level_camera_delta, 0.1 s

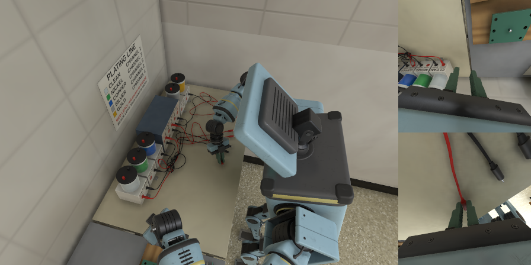R 128 1082 705, 21 90 -37, 88 0 48, 11. L -160 888 287, -35 90 25, -58 0 -82, 26. Base. Camera 1109, 1 77 64, 100 -1 0

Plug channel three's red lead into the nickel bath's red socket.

R474470489500513500490 L500500500 B500500500
